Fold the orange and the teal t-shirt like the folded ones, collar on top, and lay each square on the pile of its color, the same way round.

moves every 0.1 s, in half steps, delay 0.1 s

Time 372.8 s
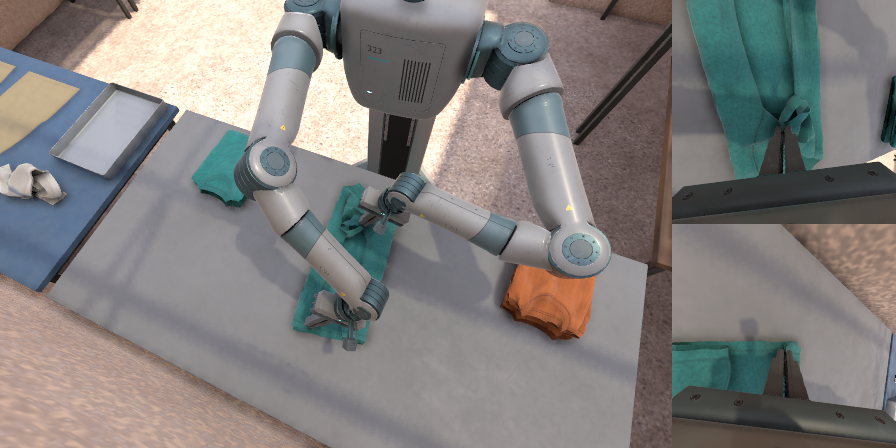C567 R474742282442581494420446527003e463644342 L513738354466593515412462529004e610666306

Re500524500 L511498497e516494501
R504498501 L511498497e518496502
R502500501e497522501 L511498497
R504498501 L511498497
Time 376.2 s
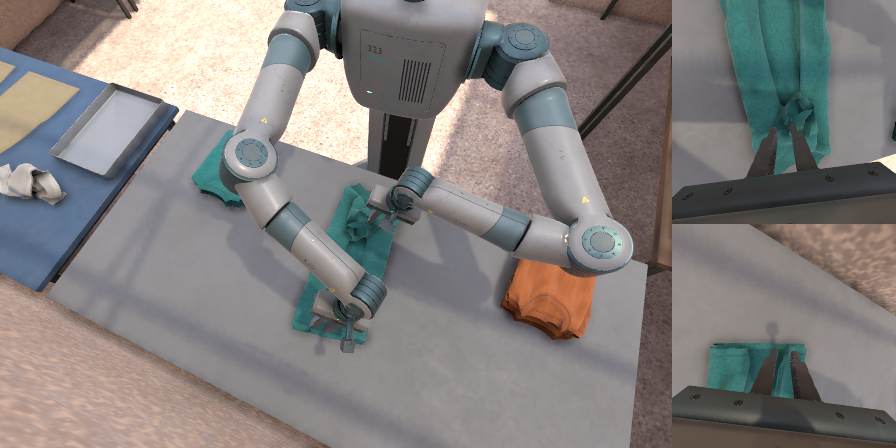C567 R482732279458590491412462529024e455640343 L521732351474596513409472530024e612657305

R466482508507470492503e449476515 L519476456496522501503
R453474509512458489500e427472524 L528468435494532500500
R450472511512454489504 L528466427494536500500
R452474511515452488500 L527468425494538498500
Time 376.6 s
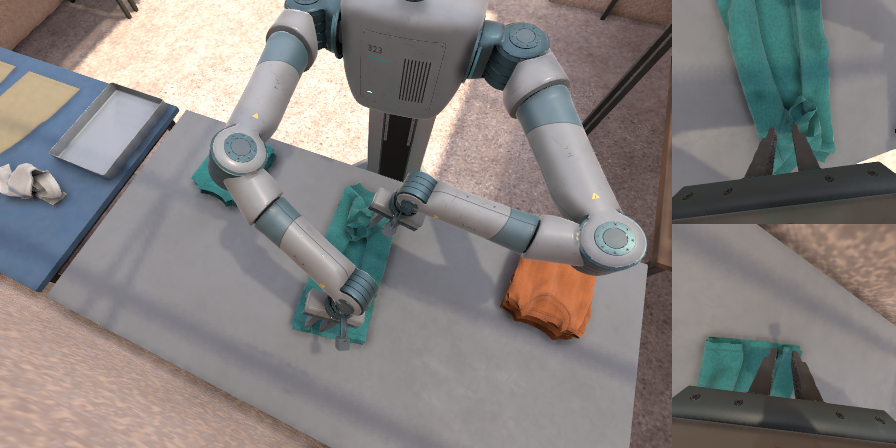C567 R477730279463592488408464513028e446636346 L524729344476596513413472541027e619651306

R454476510514452490500 L523470423494538498500
R458478507515452488500 L516474425494538498500
R462482506512452489503 L510478425494536498504e510472501
R469486504513452487500 L501484429494536498500
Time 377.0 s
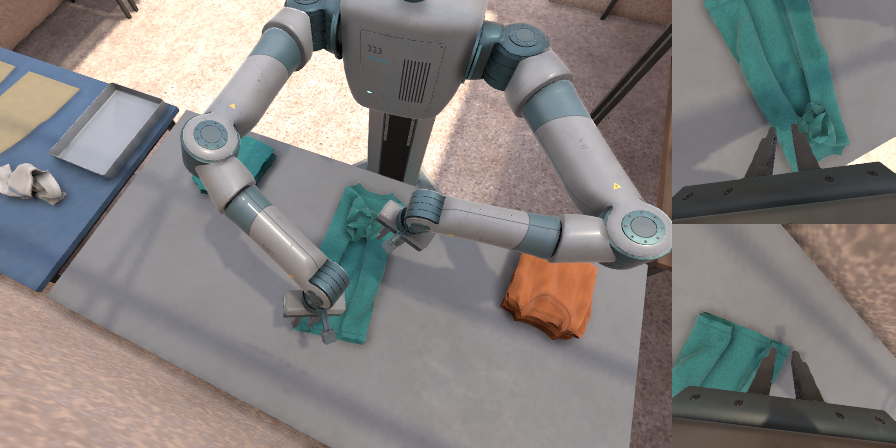C567 R470726280472595487406470486031e435634351 L527724332479597515423474559027e624646307

R477490505513452487500 L494488429494538500500
R484494503512454489500 L488494429494538500500
R487498502512454489500e477510511 L482496429492540499500
R491498501512454489500e485510506 L476500427492540497500
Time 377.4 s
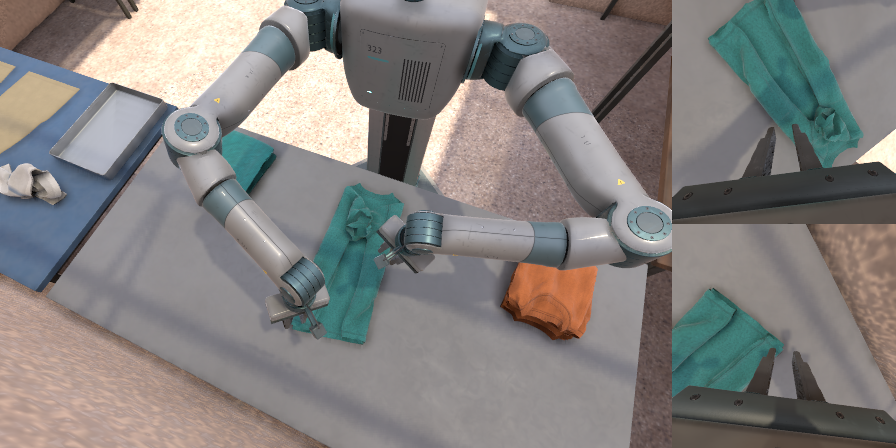C567 R466725281481597488411478460031e428635354 L526723320483597517437476574031e621644306

R491500501512456489500 L472502421492540497500
R493500502512456489500 L468502420494540500500
R493504502512456489500 L468504418494540500500
R496504501511456491500 L468506418494540500500
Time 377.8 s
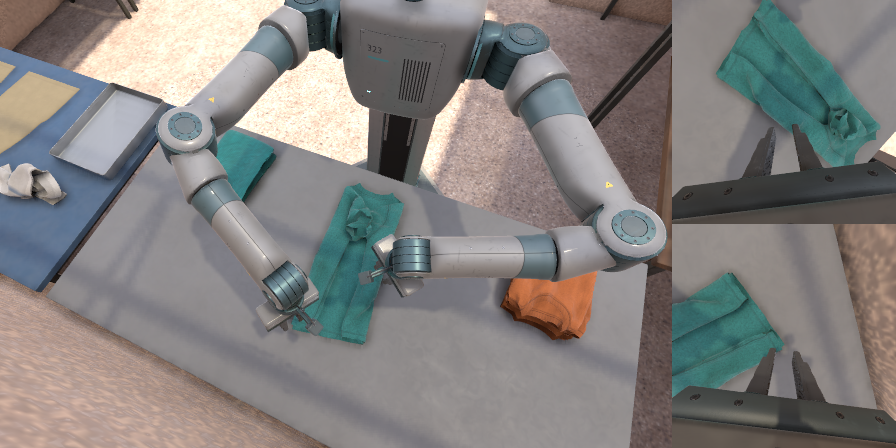C567 R465726281490599491423486438031e426636356 L522723307487598517455479587031e613645304

R497506501511456491500 L468506418492540499500
R497506501511456491500 L468508420492540499500e431502492
R497506501512456489500 L469508422492540499500
R497508501512456489500 L470510427492540499500
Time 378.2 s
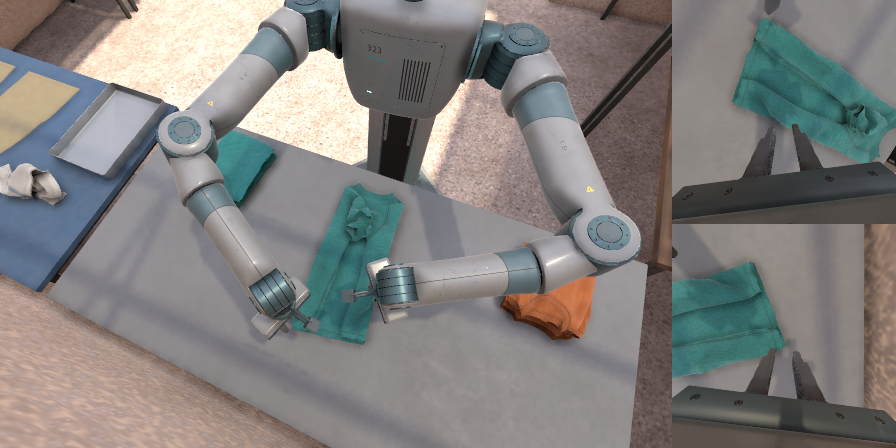C567 R464727280496600496439495421031e425640356 L517725294491598516475482595031e603645303

R499510502512456489500 L470510431492540499500
R502512501509462491500e519524487 L468516437492538499500
R506516502509468492500e523518489 L467520441492536499500
R508520501506474494500 L463528446492536499500
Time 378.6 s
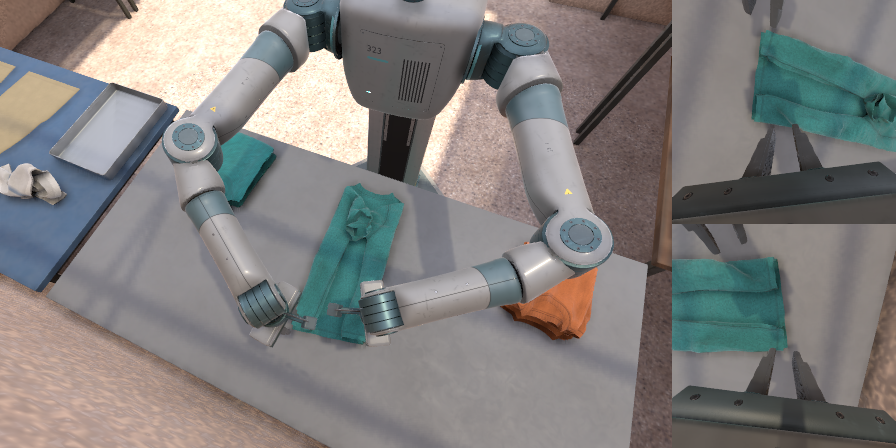C567 R464729280503600502459503409031e427643354 L512727283495599514496485599031e593647302

R510524501506476496500 L462534449494536500500
R510526501506476496500 L465538459494536500500
R510528501506478496500 L472538470494534500500
R508530503503484497500 L482536484494524500500
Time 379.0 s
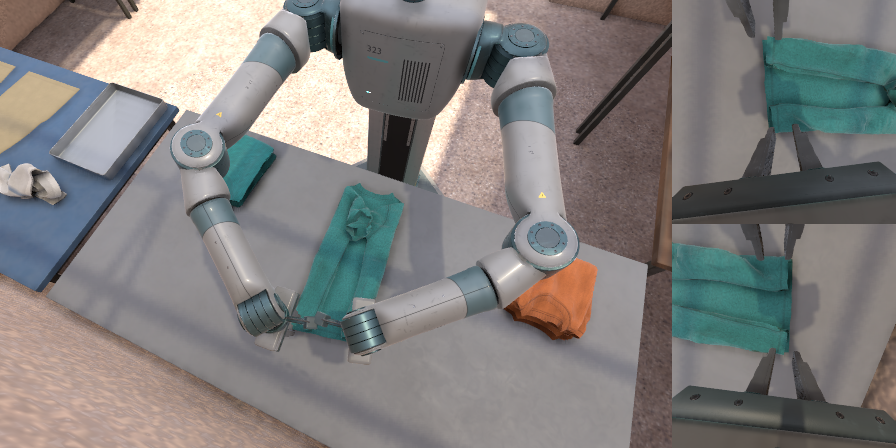C567 R466733280505600507472508404031e431647353 L506732275498599512516488598031e583651303

R503530503 L492534493
R499530502500496500500 L498532499
R499530502 L500528500
R501522503 L501522503
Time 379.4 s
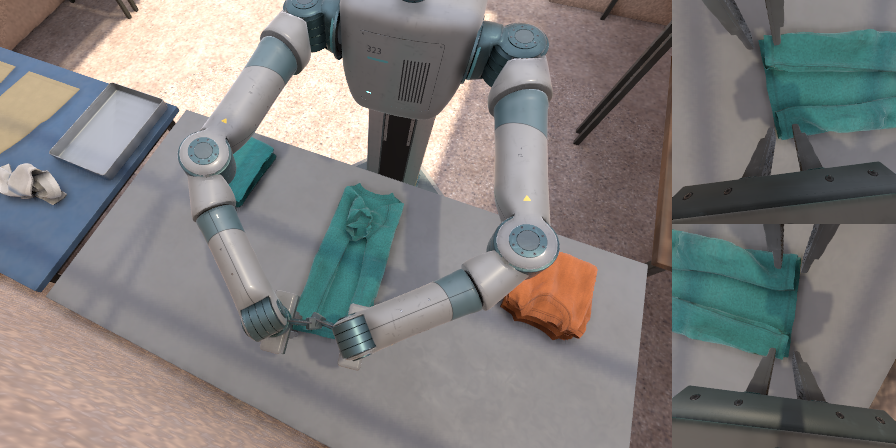C567 R466738280506600508477509403031e432650352 L505738273499599510524490597031e580654304

L501512503
hold
hold
hold
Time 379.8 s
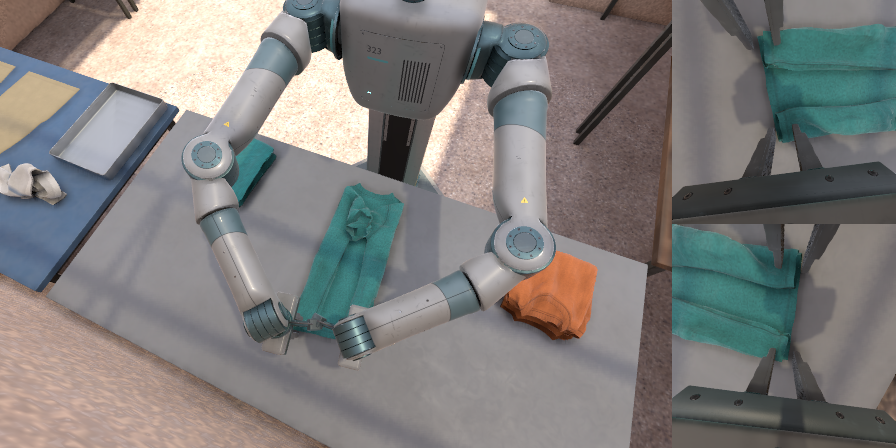C567 R466740280505600508477509403031e432652352 L505740273499599510524490597031e580656304

hold
hold
L502496501
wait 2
R503506505500500500504 L502504501500500500504
R504512508498500499508 L502512501497500501508
R506520508497500501500 L504520501e491510501
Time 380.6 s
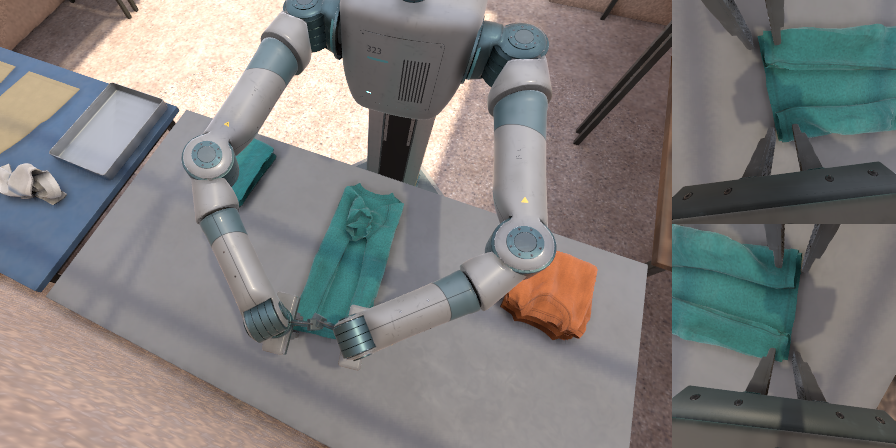C567 R466741280506600508477509403039e432652352 L505741273499599510524490597039e581656304

R506520508 L504522501
R506518508497500501500 L503518503
R504516508 L501516503498500499500
R501514504 L501514503
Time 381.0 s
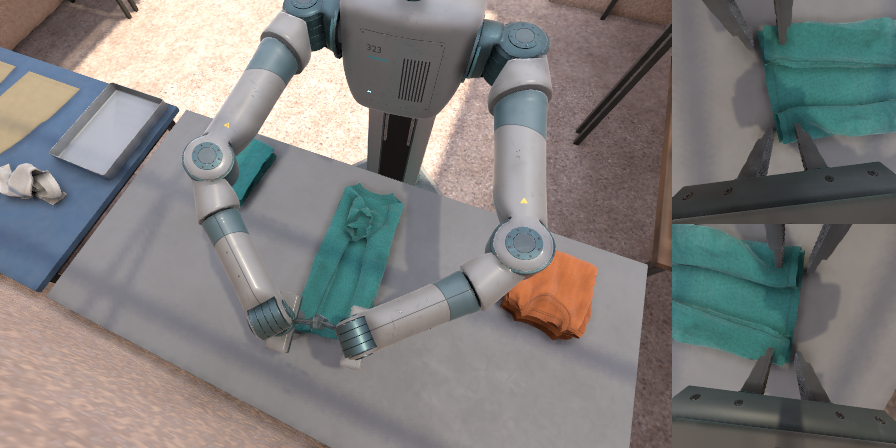C567 R467744281505600507477508403039e432653352 L505744273498600509524491597039e581657304

R499512502500500500494 L501512503500500500494
R501508504 L501508504
R502504507503500499492 L502504507502500501490
R503500509 L501502509503500499500
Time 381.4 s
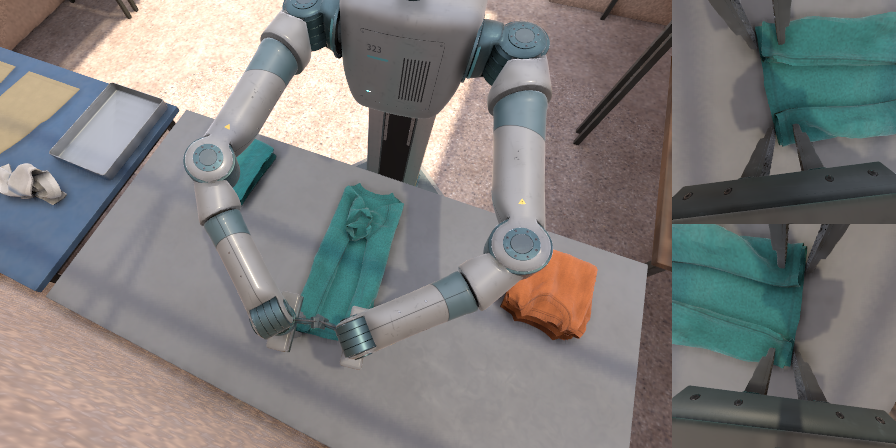C567 R467746281505600507477508403028e432654352 L505746273499600509524491597028e580658304

R503502509504500499493 L503502511504500499492
R503500511504500499500 L503502511504500499500
R503502511507500498495 L503502511507502498495
R504500512509500499500 L504502512507502498500
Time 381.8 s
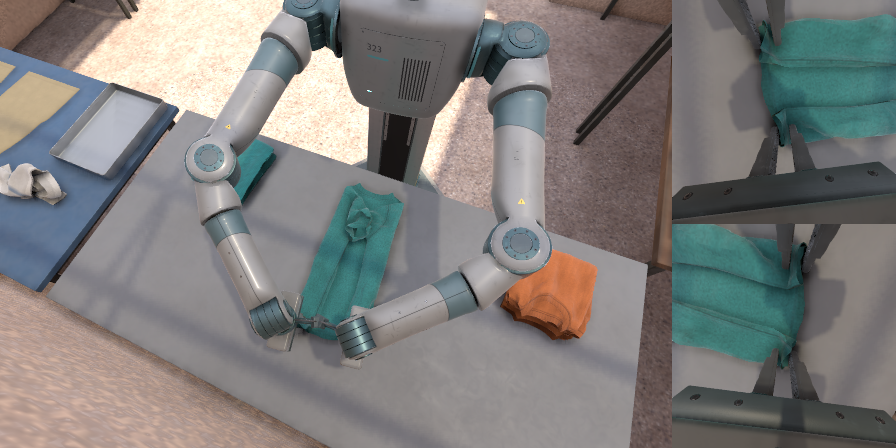C567 R467746282506599509477510403017e432655352 L505746274499599511523489597016e580658304

R504502512509500497494 L503502511509502497494
R503502511511500497500 L504502512511500497500
R503502511514500496496 L503502511514500496496
R503502511516500497500 L504502512516500497500
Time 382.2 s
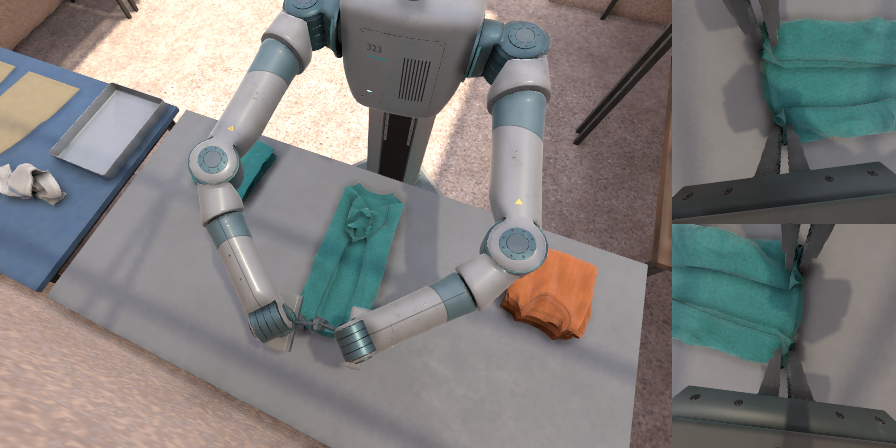C567 R468746284507599515477516404008e435656351 L506746275500599516524484596006e578659305

R503502511516498497500 L503502511516500497500
L503502511
hold
R502502507503500499500 L501502509503500499490
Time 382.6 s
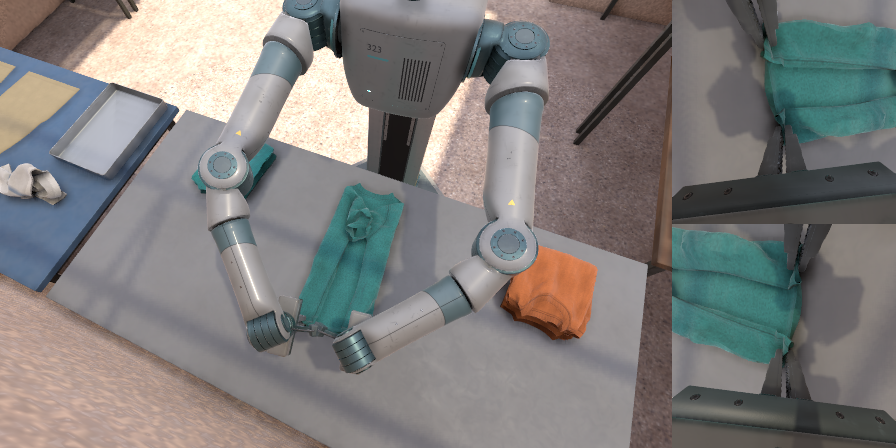C567 R468746284508597522478523405007e439658349 L506746276502597523523477594006e575660305

hold
hold
hold
hold
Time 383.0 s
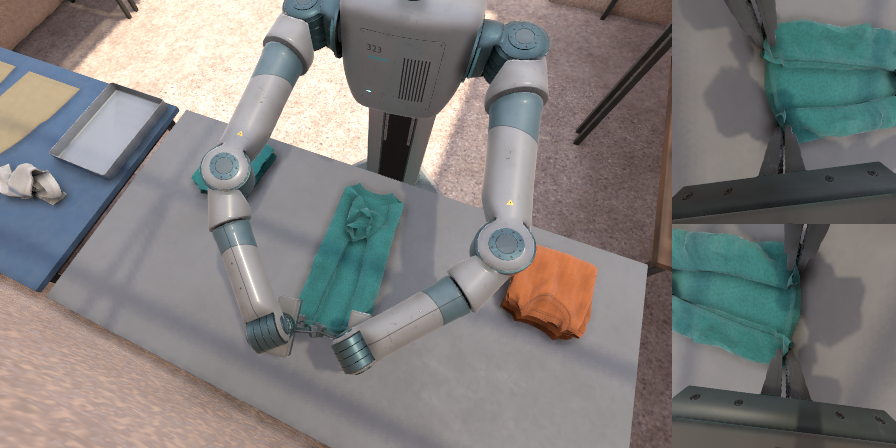C567 R468746285509597522478524405007e440658349 L506746277502597524523476594004e575661306

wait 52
R502492507 L502494507502502501500
R503484509501500498500 L503484509
R503474511499502497500 L504474512501502503500
R504468514 L504468512
R504464518499502497500 L505464516499502502500
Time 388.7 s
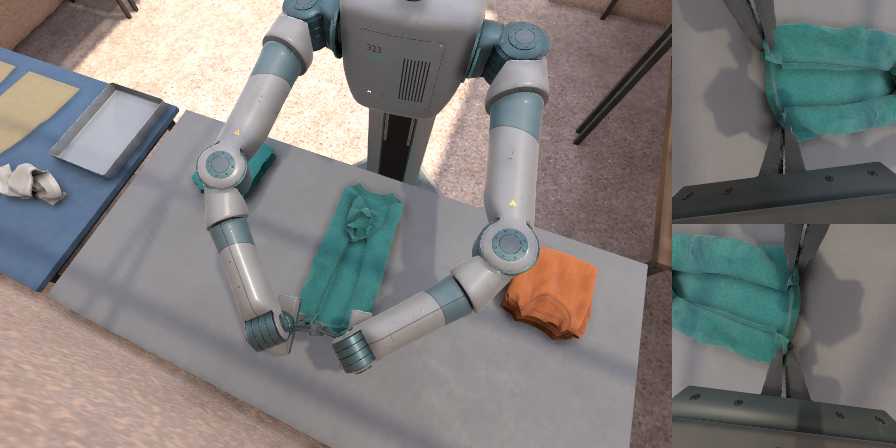C567 R468743286510597522478524405006e437656350 L506743278501597525524476594004e577659305

R506464521498502499500e475474511 L506464519497502501500
R508464526496502499500 L509464524e525476494
R511464531 L511464529497500501500e530472493
R513462538 L512464534497500501500e527474494
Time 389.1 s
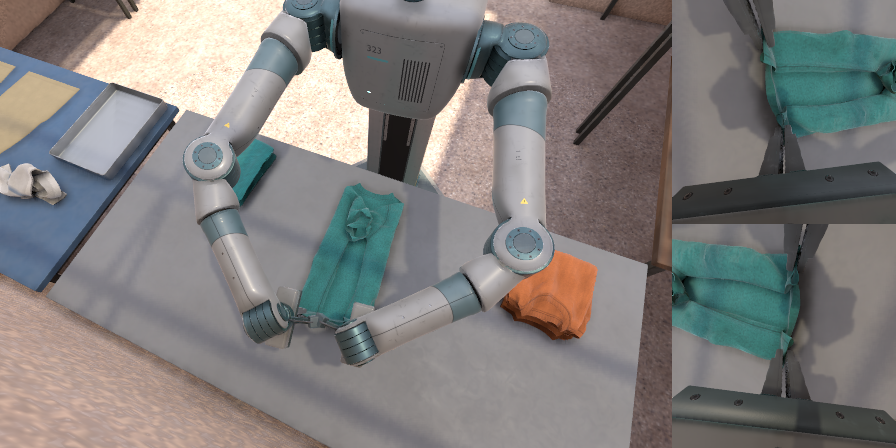C567 R469738289510597520477522405006e431651353 L507738281501597523525478594004e582655304

R512464540497500501500 L511464535497500501500
R511472531 L509474530
hold
hold
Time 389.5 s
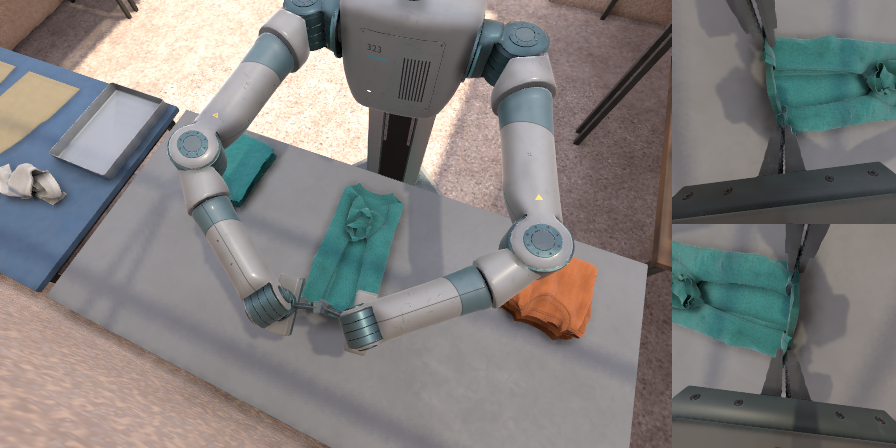C567 R471733294510598519477521405006e426647355 L509733285500598522525479594004e586652303

hold
hold
hold
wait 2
R506480521496502501500 L506482519496502501500
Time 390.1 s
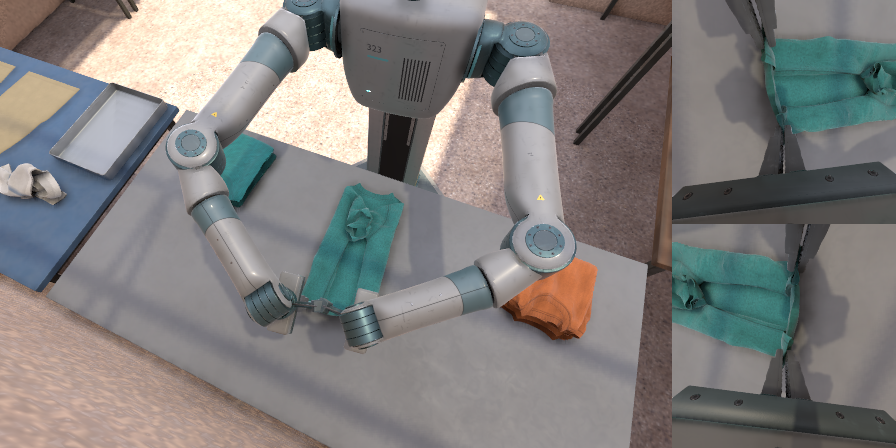C567 R471733294510598519477521405006e426647355 L509733286500598522525479594004e586652303

R512462540491502501500 L513464536493502502500
R517446556489504503500 L518450552489502503500
R521440564489502503500 L520444559488502504500
R521440564489502503500 L520444559488502504500
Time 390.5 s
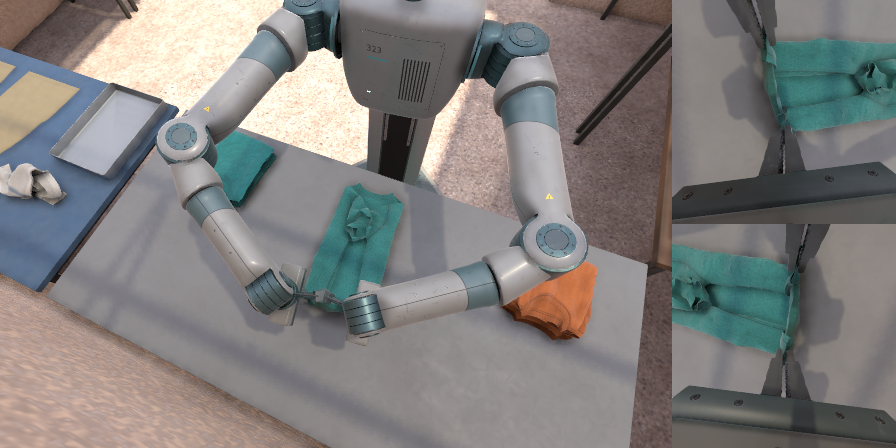C567 R473728300509599515475516404006e419642360 L511728291500598517526483595004e593648302

R520442561489502503500e473476518 L519446557490502505500e538462500
R520444559489504503500e467458529 L520446555491502503500
R518444559489504503500e472452528 L520446555491502503500
R518442559489504503500 L520446555489500503500
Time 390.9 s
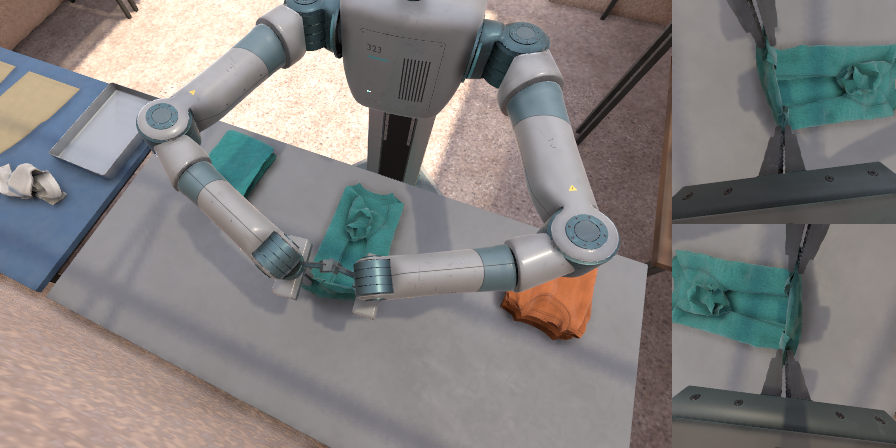C567 R476719309507599508474509404006e412635365 L514720299497599511528490596004e600641303

R518444559489502503500 L518446554489500503500
R518448554489502503500 L518448552489502503500
R516450552489502503500 L517452550489502503500
R515456549491502503500 L516456547491502503500
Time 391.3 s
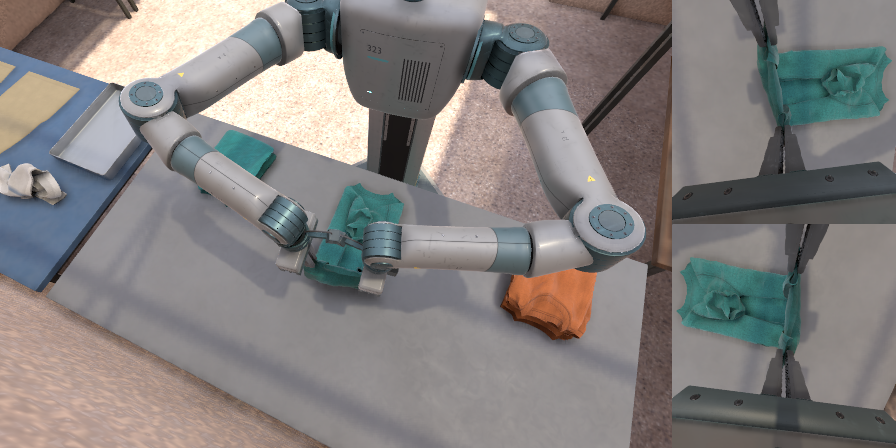C567 R479710317506600501472502404006e409628370 L516712308496600504528497596004e604635303

R516458547491502503500 L515460543491502503500
R517462544492502504500 L515462543491502503500
R516464541492502504500 L514464540491502503500
R514468540493502502500 L514468540491500501500
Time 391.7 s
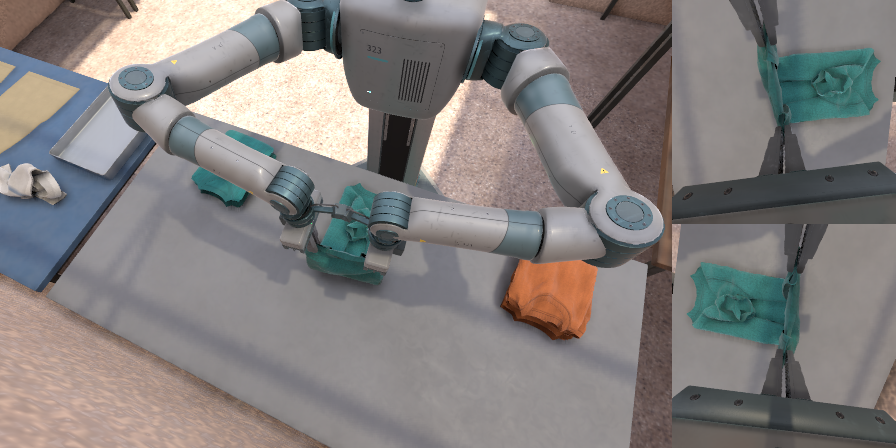C567 R481704324504600495471496404006e407623372 L519705314494600499529503596004e607631304

R513470538491502501500e496472513 L513470536491500501500
R513472536491502501500 L512474534491500501500
R512476534493502502500 L511476531492502504500
R509484524495502503500 L509484524495502503500
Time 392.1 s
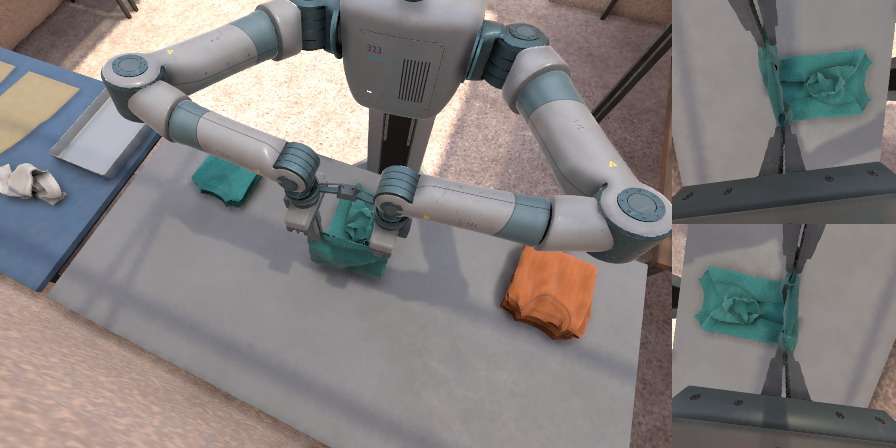C567 R483699330503599490470491405006e406618375 L520701320493600494529508595004e608627305

R506490515
R502496507
hold
hold
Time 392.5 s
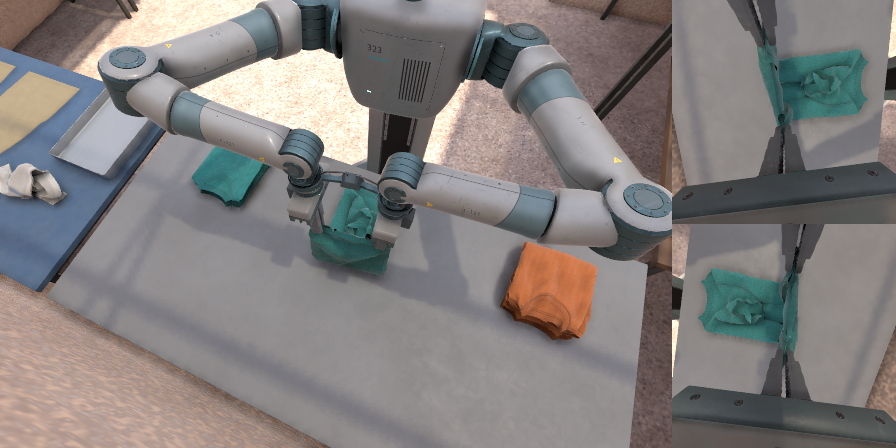C567 R484698332502599489469490405006e406617375 L521700322492599492530510595004e608627305

hold
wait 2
L500498500
R501498498 L499498497 B499500500
R499498496 L499498496 B497500500
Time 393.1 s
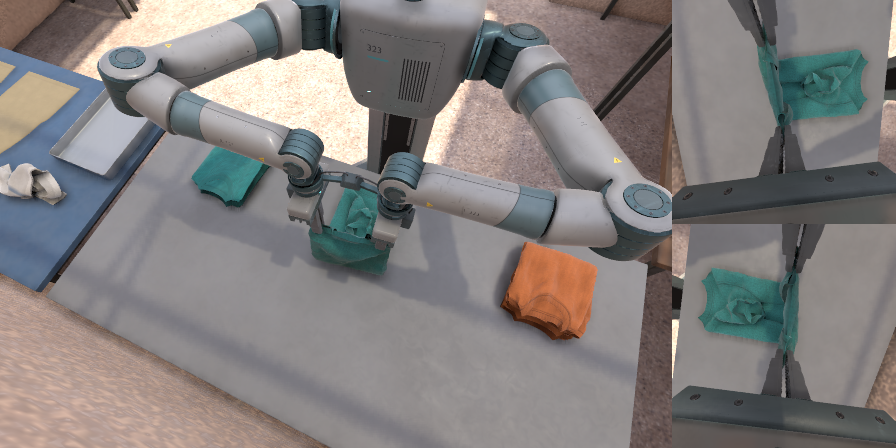C567 R484698332502599489469490405006e406617375 L521700322492599492530510595004e608627305

R500498494 L497498495 B496500500
R498498493 L498498493 B495500500
R497498489 L497498489 B494500500
R494498485 L495498484 B493500500
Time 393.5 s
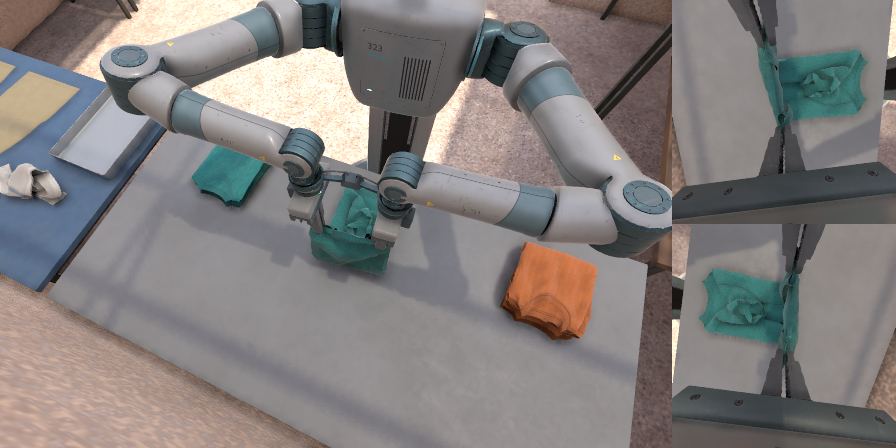C567 R484698333502599489470490405006e407617377 L521700322492599492530510595004e609627307

R494498481 L496498482e496500501 B492500500
R494498479 L494498479e496498501 B491500500
R492498478 L492498478497500501500 B490500500
R491498476 L491498476 B489500500
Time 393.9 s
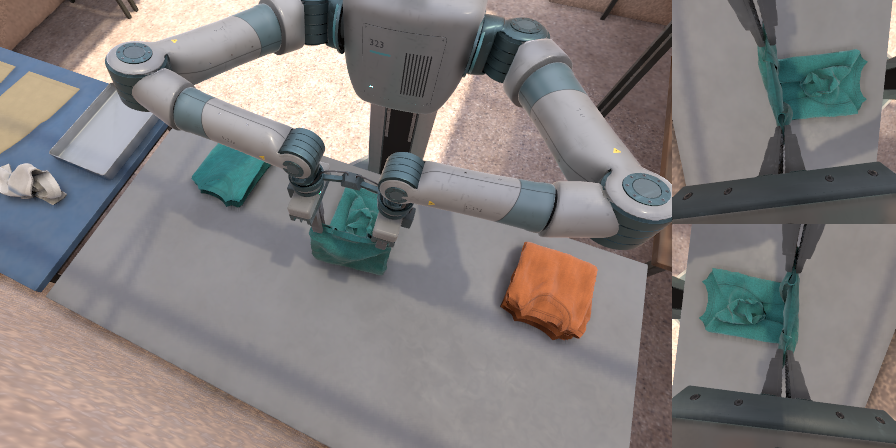C567 R484698333502599489470490405006e409618380 L522700322492599492530510595004e610626310

R491498472 L491498472 B488500500
R491498470 L491498470 B487500500
R490498467 L490498467 B486499500
R490498467 L489498465 B485499500
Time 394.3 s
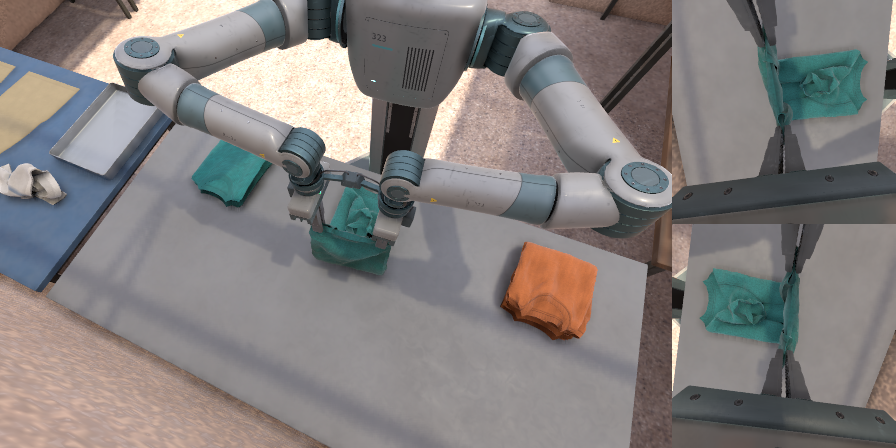C567 R484698333502599489470490405006e411619384 L522700323492599492530510595004e611627316

R489498465 L489498465 B485500500
R487498462 L487498464 B485500500
R488498460 L488498460 B484500500
R487498458497500501500e510504489 L488498460 B483500500
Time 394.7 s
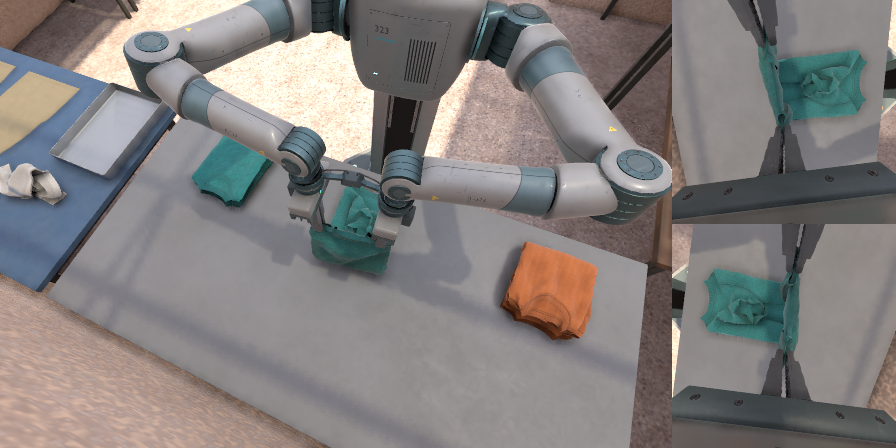C567 R484698333502599489470490405006e414620389 L522700323492599492530510595004e612628322

R486498460e509500491 L486498460 B483500500
R488498460 L486498460 B483500500
R487498458 L487498458 B483500500
R487498456 L487498458 B483500500
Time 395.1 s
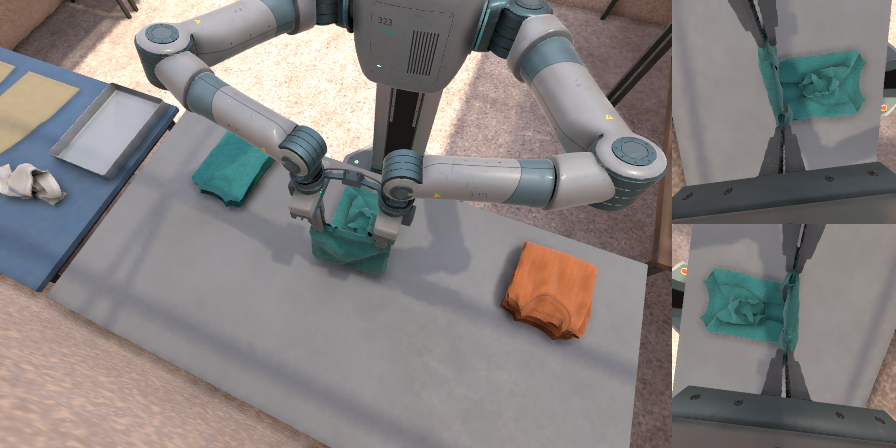C567 R484698334502599488470489405006e418620395 L522700323492599492530510595004e612629328

R487498458 L487498458 B483499501
R487498458 L487498458 B483499501
R486498460 L487498458e477498499 B483500500
R487498458 L487498458e477498499 B483500499
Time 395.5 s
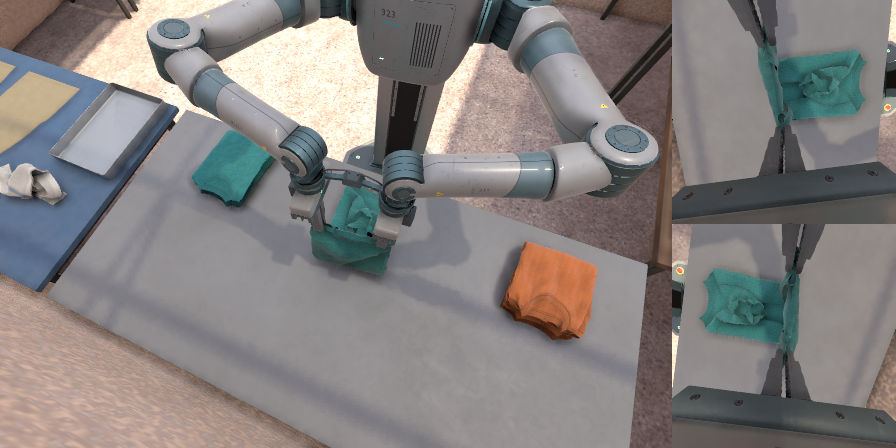C567 R484698333502599488470489405006e422621400 L522700323492599492530510595004e612629335

R487498458 L487498458e475502498 B483500500
R486496460 L488498460 B484500501
R487498462 L487498462 B484500500
R489498463 L489498463 B485500500
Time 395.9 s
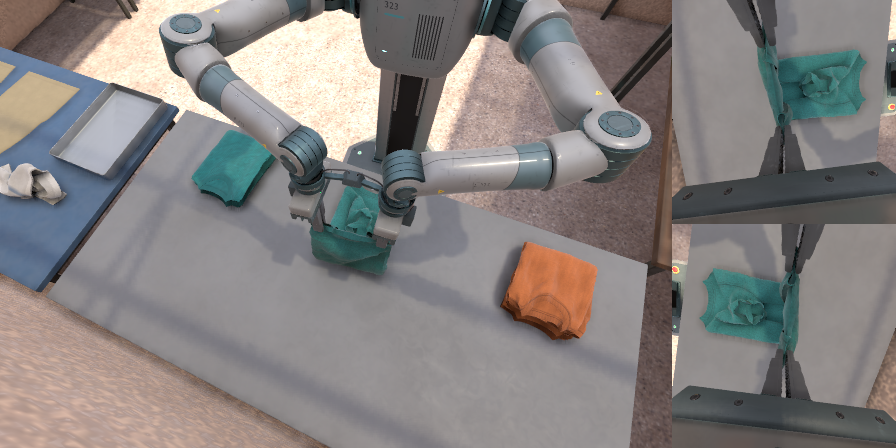C567 R484698333502599488470489405006e426623404 L522700323492599492529510595004e612629342

R489498465 L489498465 B486500500
R488498466 L489496465 B487500500
R488498466 L491498465 B487499500
R489498469 L489498469 B487500500
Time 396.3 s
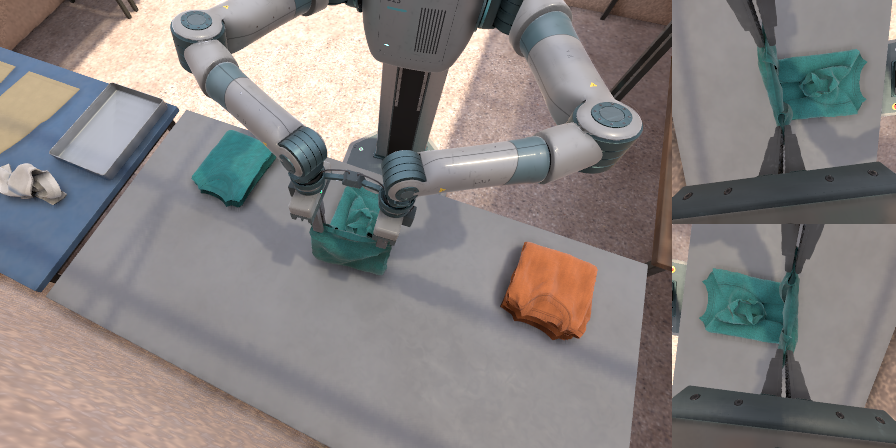C567 R484698333501599489470490405006e430624408 L522700323492599492530510595004e611630347

R492496472 L490498473 B488500500
R494496475e517504487 L491498476 B490500500
R493498477e517502487 L493498477 B491500500
R492500478 L493498477 B492500500
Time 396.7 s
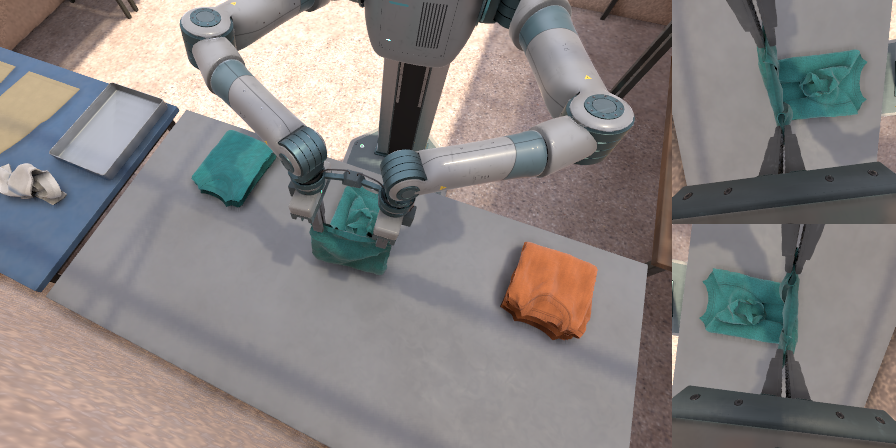C567 R484698333502599488470489405006e434624410 L522700323492599492529510595004e609631351

R494498481 L494498481 B493500500
R497496484 L496498486 B494500500
R496498488 L496498488 B494500500
R497498491 L497498491 B496500500
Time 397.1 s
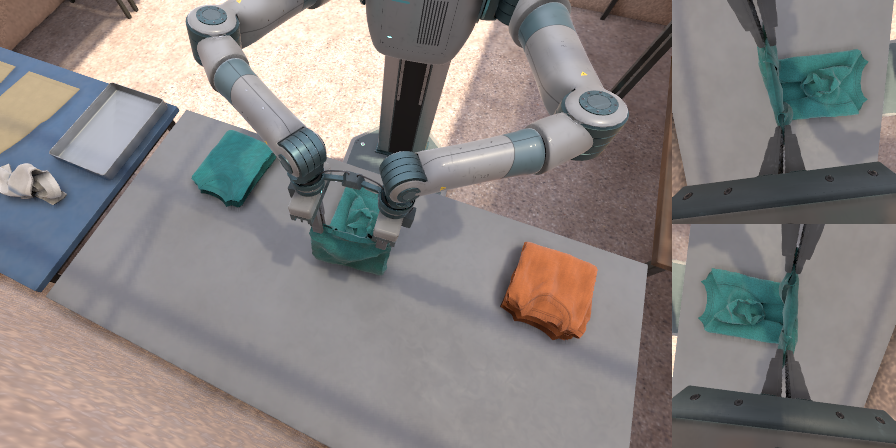C567 R484698333502599488470489405006e436625412 L522700322492599492529510595004e609631354

B497500500
R497498495 L499498496
hold
hold
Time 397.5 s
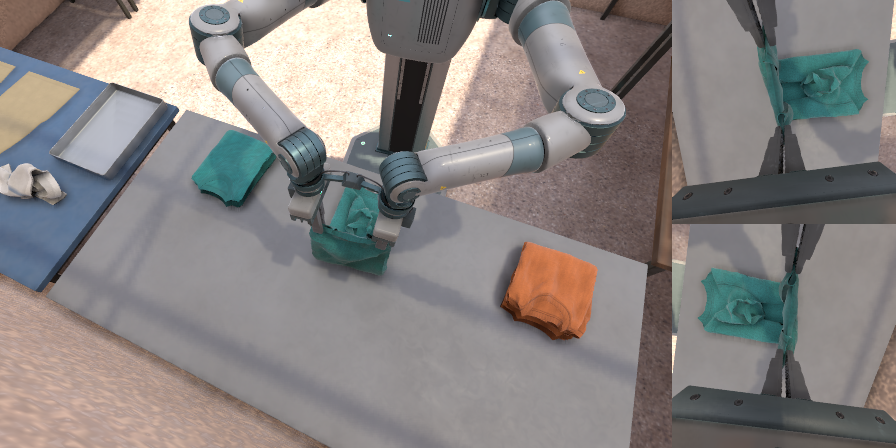C567 R484698332501599488470489405006e437625412 L522700322492599492530511595004e608632355

hold
hold
R506508519496500501500 L507506517496500501500
R510518533493500502500 L511516531493500502500
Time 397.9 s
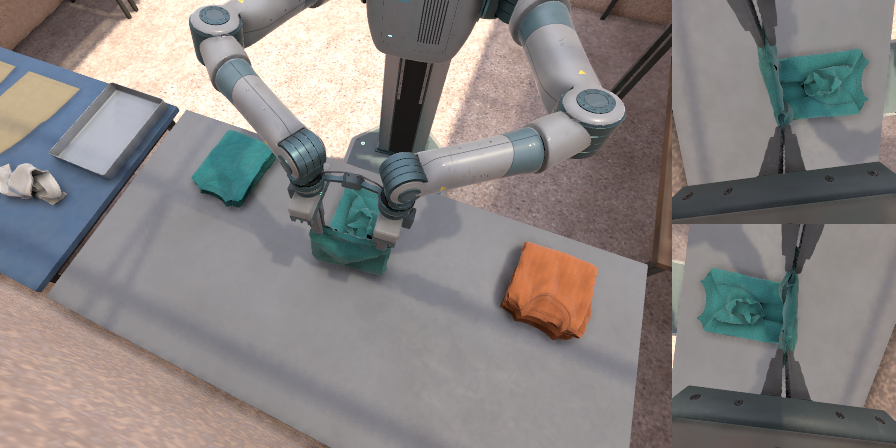C567 R484698332501599488470489405006e437625412 L522700322492599491529511595004e609632355

R514526547491502503500 L515524543491500503500
R516530552491502503500 L515528549491500503500
R518532552491502503500 L518530548491500503500
R518536552491500503500 L517534550491500503500
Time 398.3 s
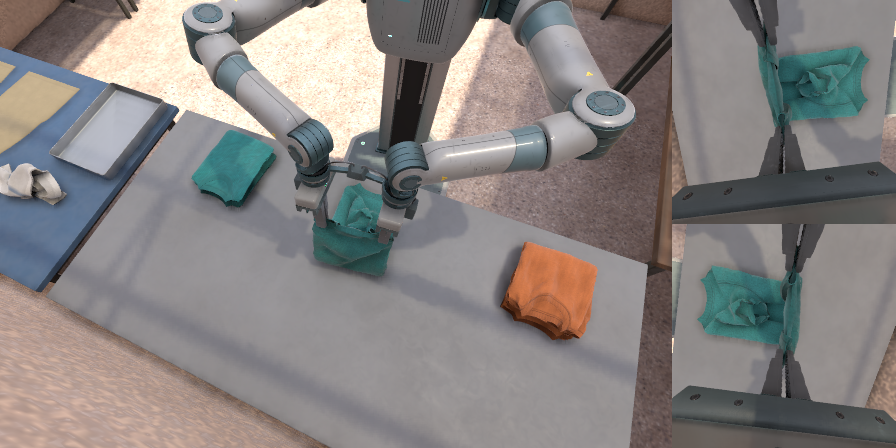C567 R486703340499598483469483406006e432626416 L524704329490598486529517594004e614633355

R518538552491500503500 L517534550491502503500
R518538554491502503500e480510515 L519536551491502503500
R517540556491502503500e483510513 L516538552490502505500e523514499
R519542557491502503500 L518542552490500505500e521516501
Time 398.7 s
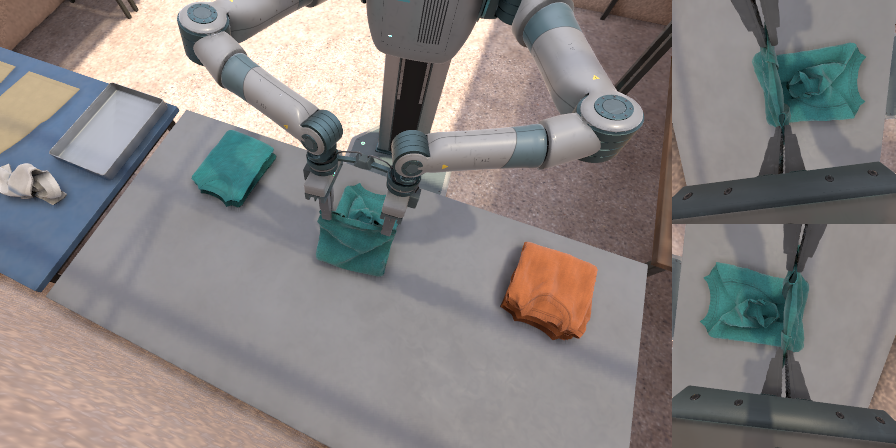C567 R489709348497597477469477408006e428627418 L527710336488597480529522593004e619636355

R518548559491502503500 L520546555491500503500e519522500
R520552559491502503500 L519548557491500503500
R518552559491502503500 L520550555491502503500
R519550557491502503500 L520548555491502503500
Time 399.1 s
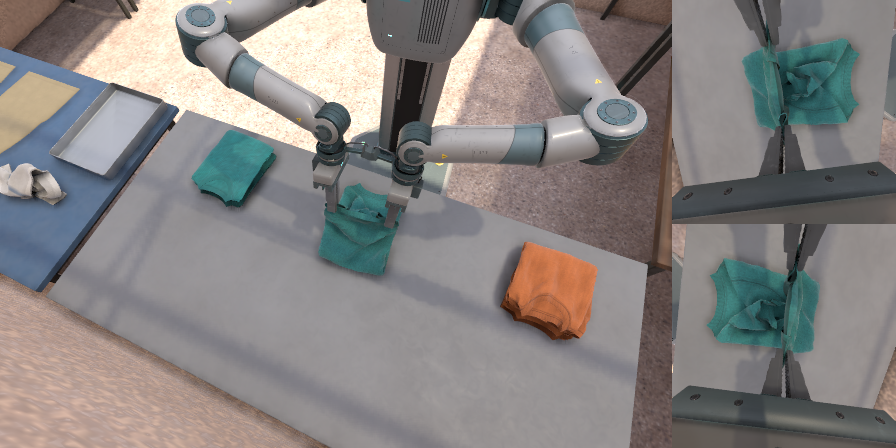C567 R492717357495596472468472409006e426630420 L529718344486596475529528592004e622639355

R520548555489502503500 L518546552491502503500
R518546552491502503500 L517542550491502503500
R515542549491502501500 L516540546491500503500
R515538545493500502500 L513536542492500504500
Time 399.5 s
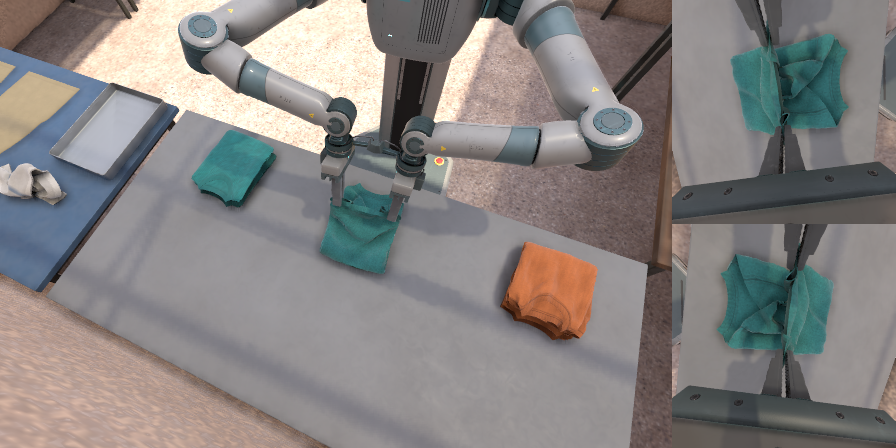C567 R495725365493594466468466412006e425635420 L532725352484594470529533590004e624644355

R513534542495500503500 L514534540493500502500
R514532540495500503500 L513532538
R513532538 L513530536495500503500
R511530535495502503500 L511528535495500503500
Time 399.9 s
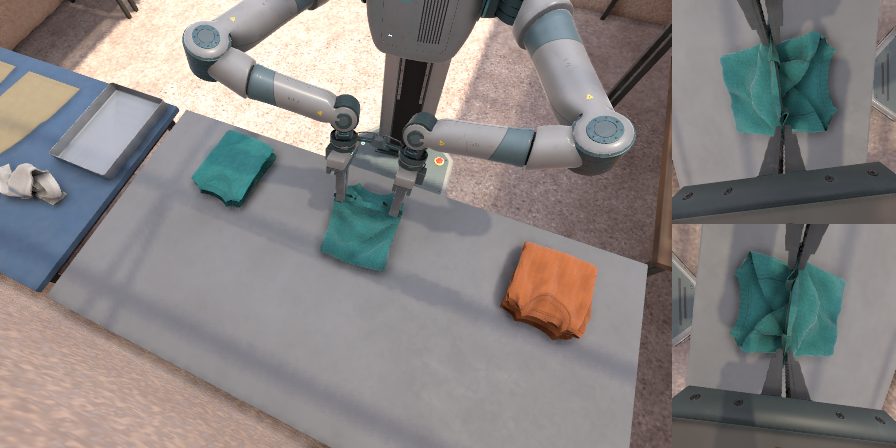C567 R497730371492593464468463413006e425640419 L534731358483593467529536589004e624649355

R511528535e504526493 L512526534495500503500
R512526534495500503500e507524492 L510524533493500502500
R510524533495500503500e506524494 L509524530e494520500
R511524531493500502500e506526496 L509522528495500503500e494514500
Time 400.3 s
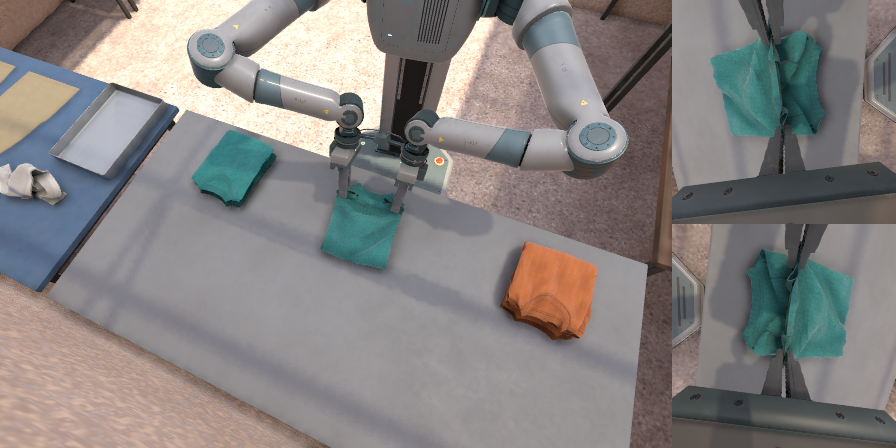C567 R498735376491592461468461414006e426644418 L536735363482592464528540587004e624654355

R510520527 L508518526496502501500e497520501
R507518523496502501500 L507516523496502501500e495522503
L504510518496500501500e496518501
R503506509
